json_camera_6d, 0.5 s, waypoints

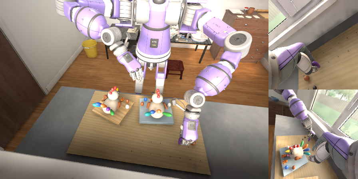R 15 -58 673, 19 65 73, 61 51 -61, 10, tips 15 29 125, 15 65 125, 7 44 74, -10 41 66. L 233 246 672, -1 69 73, 11 -72 68, 8, tips 15 -28 124, 16 -59 125, 7 -43 69, -10 -40 61. Base. Camera 728, 0 -70 -72
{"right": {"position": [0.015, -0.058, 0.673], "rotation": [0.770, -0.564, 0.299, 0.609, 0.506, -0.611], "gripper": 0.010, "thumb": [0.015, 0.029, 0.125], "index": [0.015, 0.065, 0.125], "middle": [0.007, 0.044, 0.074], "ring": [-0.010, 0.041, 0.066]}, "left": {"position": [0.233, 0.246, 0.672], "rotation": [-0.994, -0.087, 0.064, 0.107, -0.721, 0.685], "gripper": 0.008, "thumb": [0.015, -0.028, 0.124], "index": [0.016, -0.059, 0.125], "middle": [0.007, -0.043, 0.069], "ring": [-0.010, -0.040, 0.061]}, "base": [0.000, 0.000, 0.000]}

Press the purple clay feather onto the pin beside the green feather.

{"right": {"position": [0.015, -0.058, 0.673], "rotation": [0.770, -0.564, 0.299, 0.608, 0.506, -0.611], "gripper": 0.010, "thumb": [0.015, 0.029, 0.125], "index": [0.015, 0.065, 0.126], "middle": [0.007, 0.044, 0.074], "ring": [-0.010, 0.041, 0.066]}, "left": {"position": [0.215, 0.187, 0.666], "rotation": [-0.965, -0.254, -0.072, 0.185, -0.844, 0.503], "gripper": 0.000, "thumb": [0.017, -0.048, 0.118], "index": [0.019, -0.041, 0.118], "middle": [0.007, -0.044, 0.064], "ring": [-0.010, -0.042, 0.057]}, "base": [0.000, 0.000, 0.000]}
